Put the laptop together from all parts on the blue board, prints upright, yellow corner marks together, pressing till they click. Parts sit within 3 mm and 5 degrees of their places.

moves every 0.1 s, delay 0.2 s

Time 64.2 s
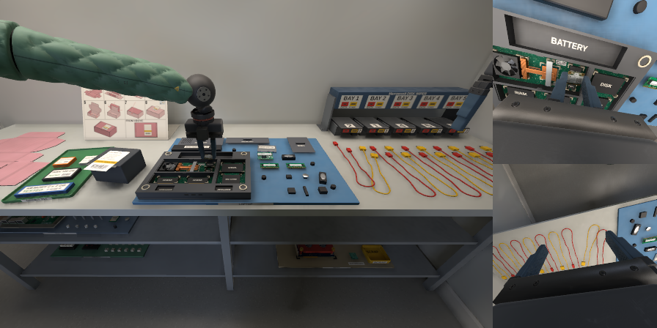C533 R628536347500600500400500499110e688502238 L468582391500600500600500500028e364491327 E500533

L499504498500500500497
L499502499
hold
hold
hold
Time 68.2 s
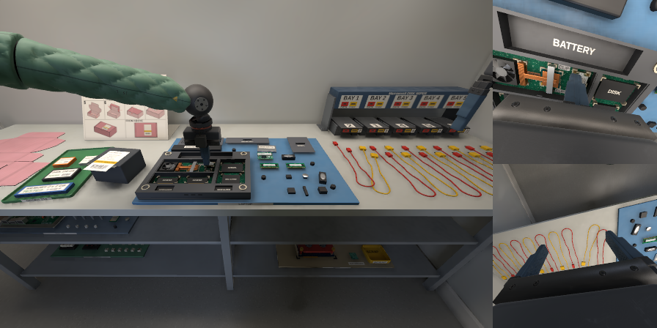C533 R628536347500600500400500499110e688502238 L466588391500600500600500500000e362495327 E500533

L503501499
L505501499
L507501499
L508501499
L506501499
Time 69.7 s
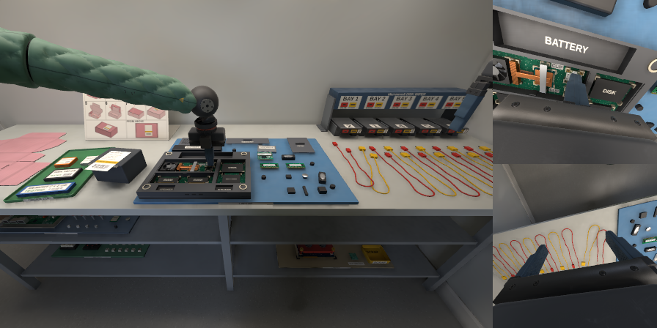C533 R628537348500600500400500499110e688502240 L469588392499600501600501500000e366494331 E500533

L501501499
hold
hold
hold
L500498499
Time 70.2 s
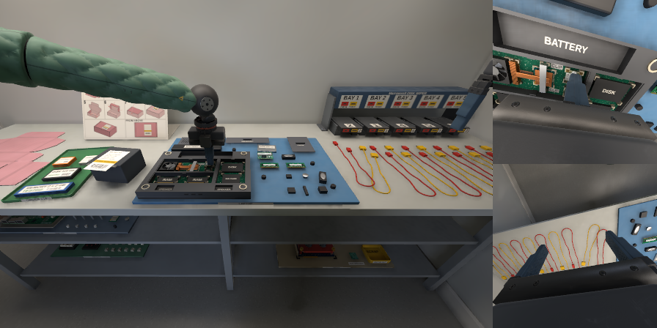C533 R628536348500600500400500499110e688502238 L469588391499600500600501500000e366494330 E500533

L500494499
L500487499
L500480498500500499529
L508480497
L519485496e519491509
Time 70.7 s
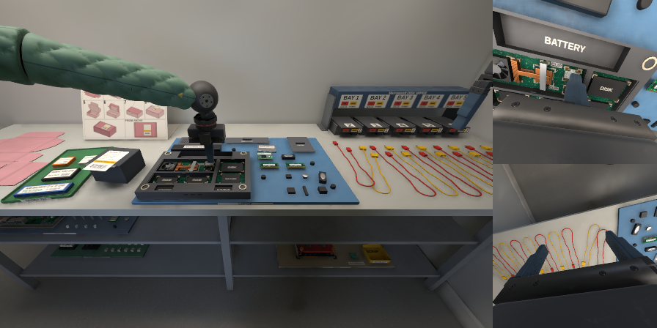C533 R628536347500600500400500499110e688502237 L470584391500600500600500500000e365493329 E500533

L539491493e535489518
L557493490e548489525
L563496489e553492527
L565496488e556494526
L564498488e558496524
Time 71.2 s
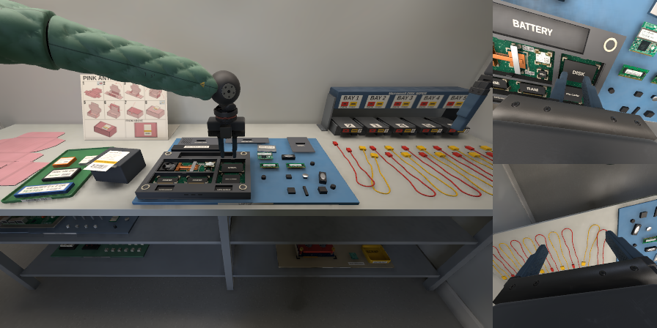C533 R628536347500600500400500499110e688503238 L489578388500600500600500500029e377487333 E500533

L563498488
L563499488
L563500489
L563502489e563504516
L561504489e562505513
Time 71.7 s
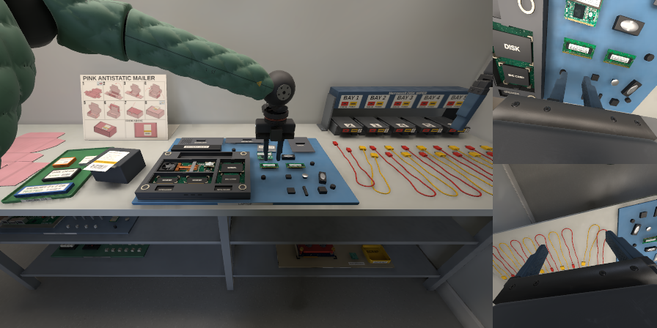C533 R628536347500600500400500499110e687502238 L525578382500600500600500500029e407483345 E500533

L544506491
L527508494
L510509498
L501509499
L498507499
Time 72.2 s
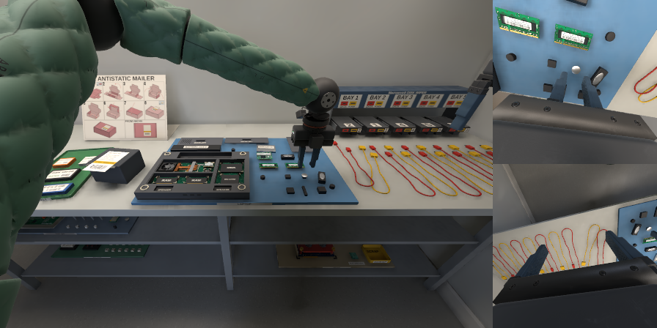C533 R627536347500600500400500499110e686502238 L549582378500600500600500500029e432484350 E500533

L499504499
hold
hold
L499499499
hold
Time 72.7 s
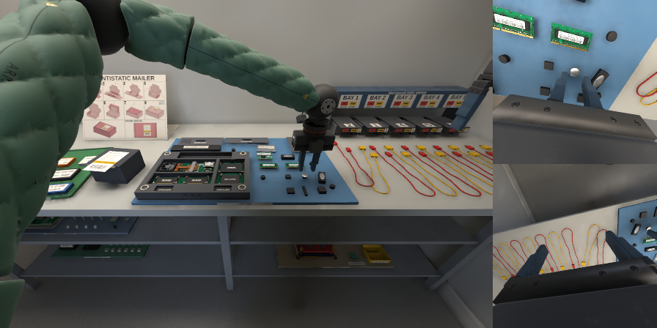C533 R628536347500600500400500499110e687502238 L549585378500600500600500500029e433486351 E500533

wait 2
L499501500
L498505501
L498509500
L498510499
L499508499
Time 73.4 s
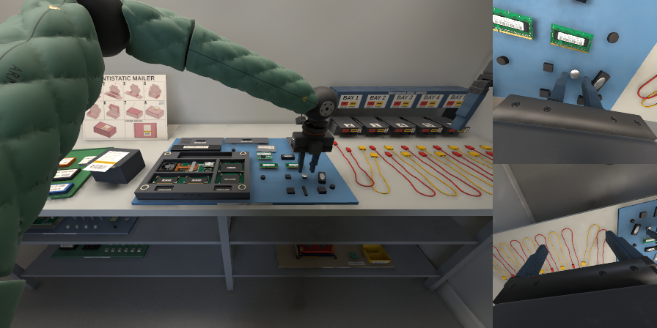C533 R628536347500600500400500499110e687502238 L549588378500600500600500500029e433487352 E500533

L499505499
L499503499
hold
hold
L500499499500500500471
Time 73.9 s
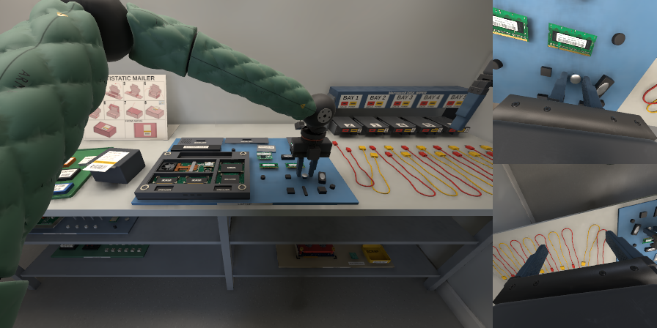C533 R628536347500600500400500499110e687502237 L549591379500600500600500500029e434489352 E500533

hold
L499498499
hold
hold
hold
L499494499
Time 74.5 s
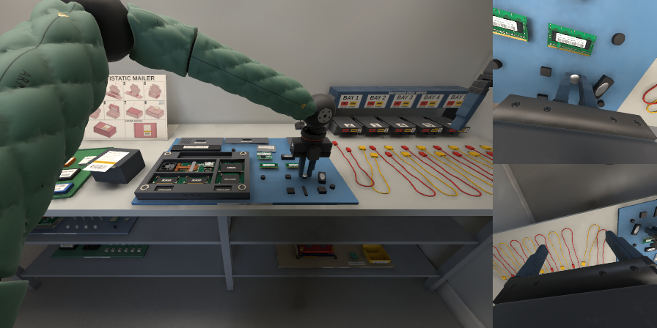C533 R628536347500600500400500499110e687502238 L549591379500600500600500500018e434489352 E500533

L499488499
L499479499
L498472499
L490475500
L478482500
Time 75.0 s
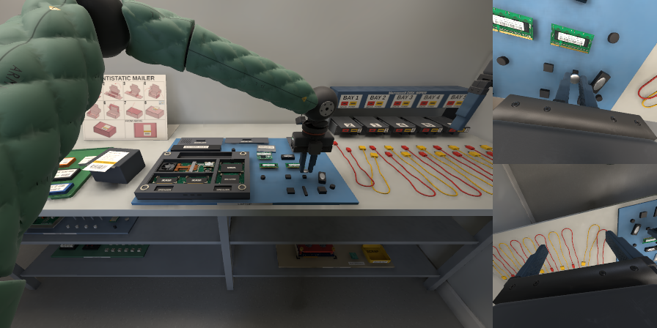C533 R628536347500600500400500499110e687502237 L549585378500600500600500500018e433487351 E500533

L458489501e468496494
L441493502
L433494502
L432496501
L434497502e448504485
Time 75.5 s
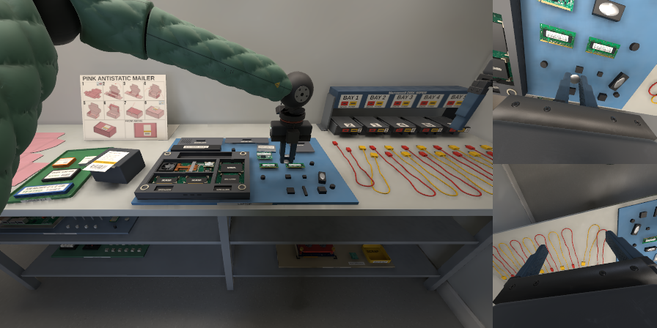C533 R627536347500600500400500499110e686502238 L529578379501600500600499500018e416482346 E500533

L435499502500500501500e450505483
L434500502e449508482
L433501502e448511480
L433501502e449513477
L436503501e453515477
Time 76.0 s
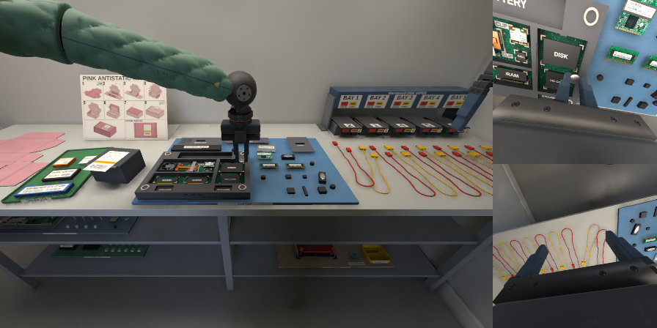C533 R628536347500600500400500499110e687502238 L493578381500600500600500500018e384484336 E500533

L453506501e468513485
L471508500
L487510500
L496510500
L499508499
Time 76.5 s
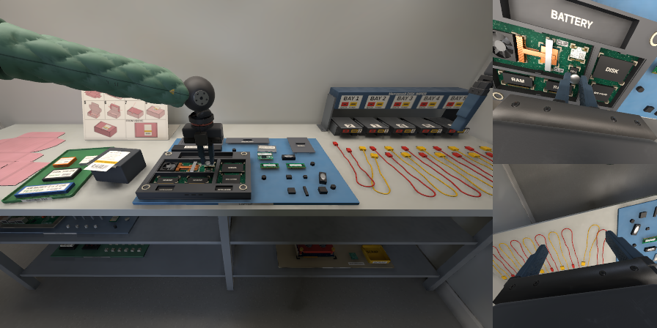C533 R628536347500600500400500499110e688503238 L468582382500600500600500500018e362490324 E500533

L499504499
L499501499
hold
hold
hold
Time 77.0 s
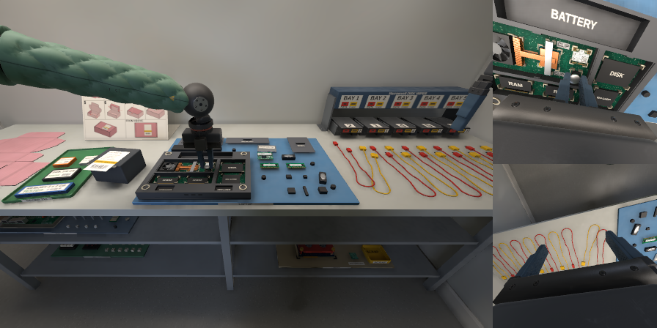C533 R628536347500600500400500499110e688502238 L468585382500600500600500500018e361492325 E500533

L500501499
L500504499
L499504499
L499503499
L499502499
L499501499
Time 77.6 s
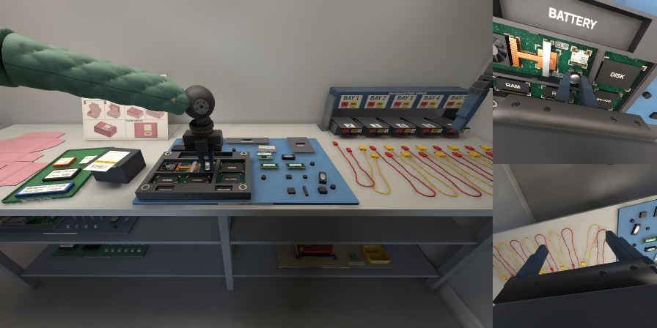C533 R628536347500600500400500499110e688502238 L468587382500600500600500500018e362492325 E500533

L499500499
L499500499500500500510
L499500498500500500505
hold
L500499499
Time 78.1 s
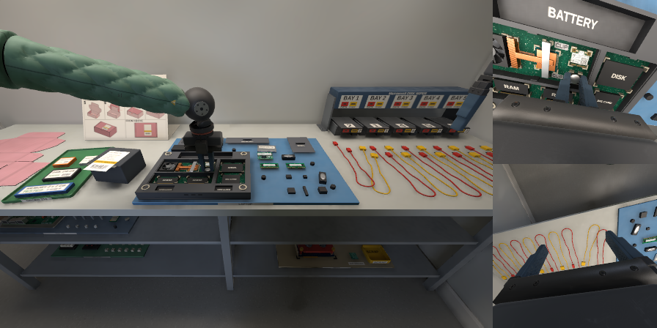C533 R628536347500600500400500499110e688502238 L468588382500600500600500500024e362493326 E500533

hold
L499496499
L499493499
hold
hold
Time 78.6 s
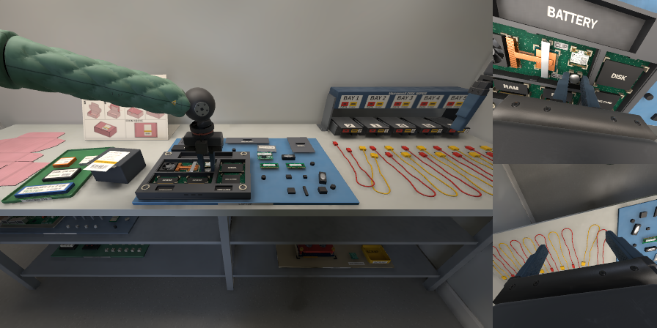C533 R628536347500600500400500499110e688502238 L468587381500600500600500500023e362493325 E500533

L499499499500500500477
hold
hold
hold
L499499499
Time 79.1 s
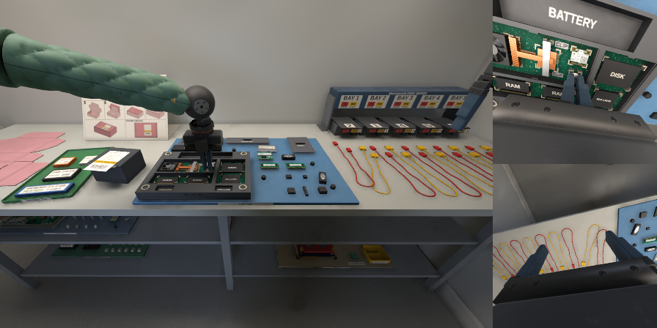C533 R628536347500600500400500499110e688502238 L468587381500600500600500500000e362493325 E500533

L499503499
L499508499
L499511499
L499513498e505505507
L499515499
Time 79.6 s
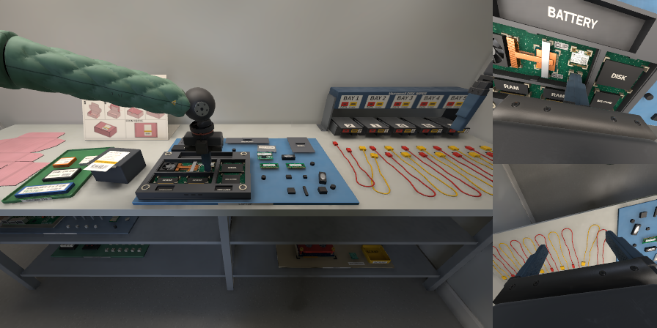C533 R628536347500600500400500499110e688502238 L468588382500600500600500500000e362493326 E500533

L499517499
hold
L499516499
L499509498
L499503498
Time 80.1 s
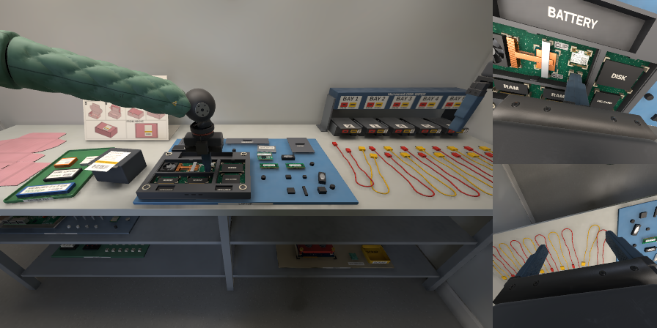C533 R628537348500600500400500499110e687502239 L468588383500600501600500500000e362493327 E500533

L499501498
hold
hold
hold
L499498499
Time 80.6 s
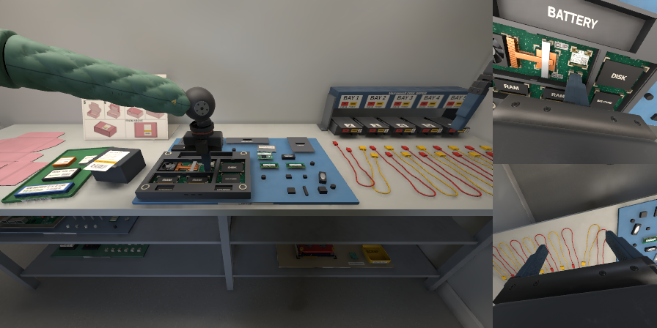C533 R628536347500600500400500499110e688502238 L468588382500600500600500500000e362493326 E500533

L499494499
L499487498
L500481498500500500540
L507481501500500500540e509492503
L516485503500500500540e518491509
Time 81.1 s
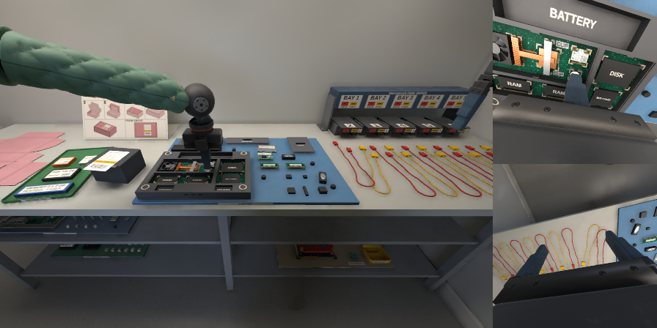C533 R628536347500600500400500499110e688502238 L468584381500600500600500500000e361492325 E500533

L532490507500500500540e531492519
L545494510500499500537e542495527
L552496511e548496530
L551497511e548498528
L549498510e548500525
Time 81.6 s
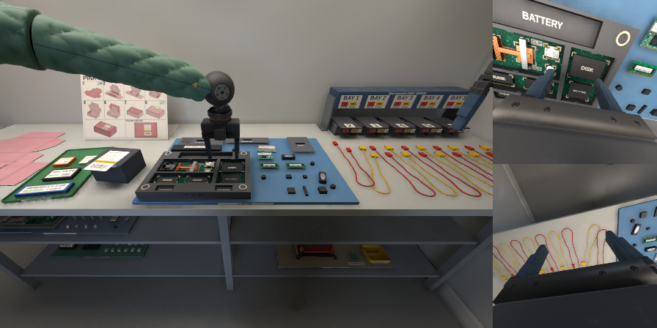C533 R628536347500600500400500499110e688502238 L485579385499600500600501501077e373487331 E500533

L550500510501500499500e550503525
L552501510e552506525
L548503510e549507522
L536507507
L521508504
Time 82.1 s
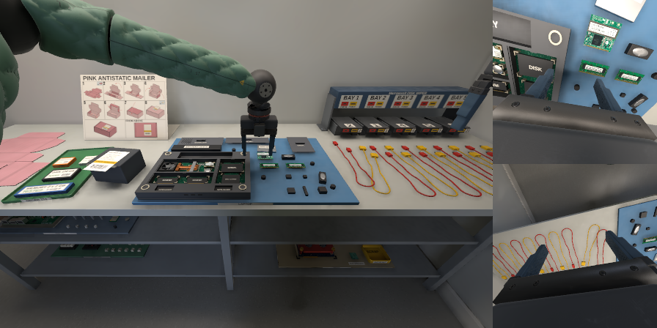C533 R628536347500600500400500499110e687502238 L513579392500600500600500501077e399486343 E500533

L508509501
L501509499
L499507499
L499504499
L499501499
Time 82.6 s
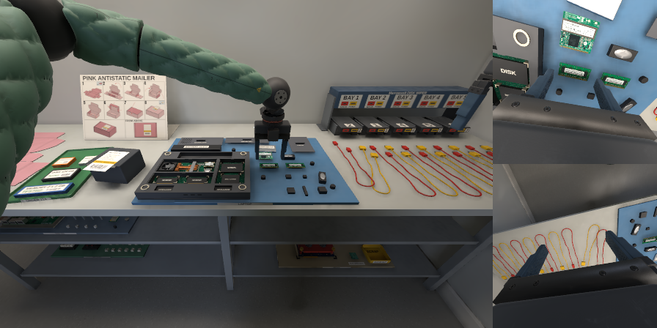C533 R628536347500600500400500499110e687502237 L521584394500600500600500501077e409488348 E500533

hold
L499499499
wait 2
L499501499
L498505498500501500500
L498509498
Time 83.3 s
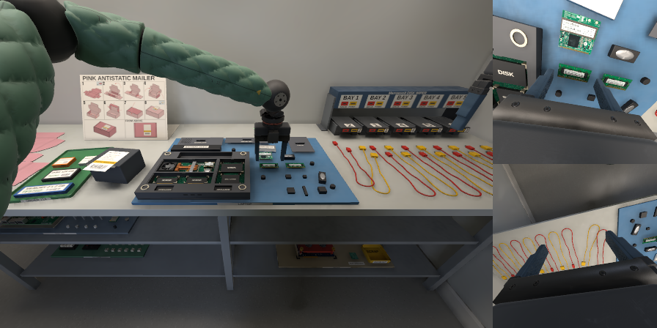C533 R628536347500600500400500499110e687502237 L521585394500600500600500501077e409489349 E500533

L498511499
L499509499
L499506499
hold
L499500499
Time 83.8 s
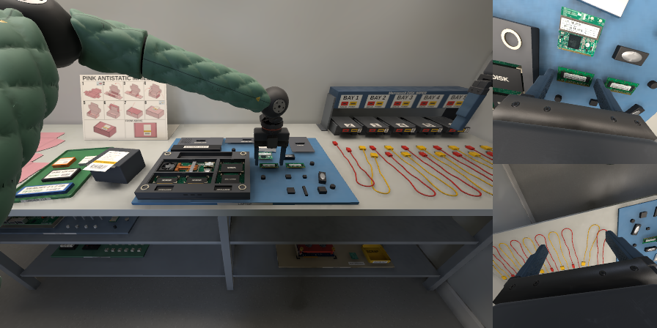C533 R628536347500600500400500499110e687502237 L521590393500600500600500500077e410491350 E500533

L499499499500500500496
hold
hold
L499499499500500500496
hold
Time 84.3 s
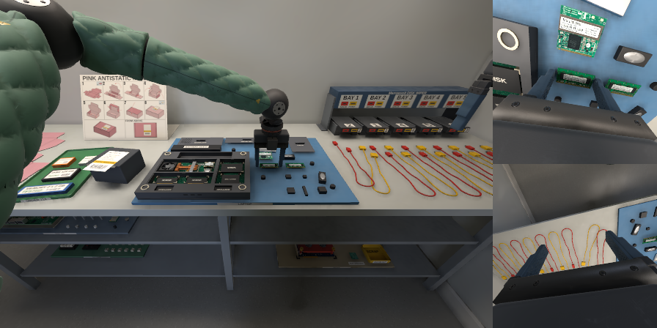C533 R628536347500600500400500499110e687502237 L521591393500600500600500500073e410492350 E500533

L499498499500500500496
hold
L499498499500500499496
hold
L499499499
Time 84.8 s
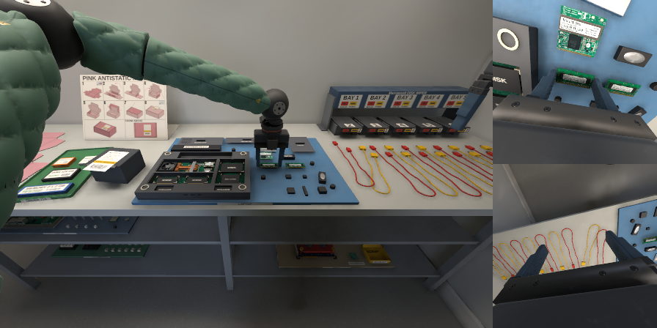C533 R628536347500600500400500499110e687502237 L521591393500600500600500500067e410492350 E500533

hold
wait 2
L499494499
L499488499
L499479499
L498472498e503491496
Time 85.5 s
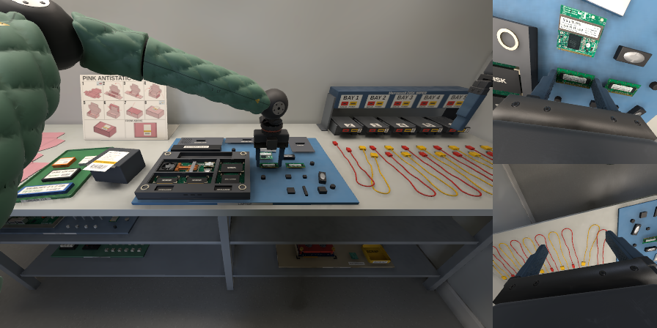C533 R628536347500600500400500499110e687502237 L521591393500600500600500500067e409492350 E500533

L491475496
L481482494
L463490489
L449492485
L442494483e454499480
